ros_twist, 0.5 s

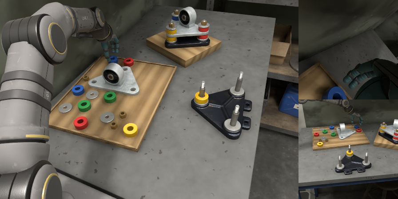R 656 235 46, 0 0 -100, 99 14 0, 49, tips 13 8 105, 20 70 105, 5 70 105. Base. Camera 12 -246 516, 66 34 -67, 41 -91 -6

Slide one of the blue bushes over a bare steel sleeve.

twist: {linear: {x: 0.001, y: -0.001, z: -0.018}, angular: {x: 0.00, y: 0.00, z: 0.00}}
gripper: {position: 0.032}
thumb: {thumb_x: 0.000, thumb_y: 0.006, thumb_z: 0.000}
index: {index_x: 0.000, index_y: -0.011, index_z: 0.000}
middle: {middle_x: 0.000, middle_y: -0.011, middle_z: 0.000}
cmd_vel: {linear: {x: 0.000, y: 0.000}, angular: {z: 0.000}}
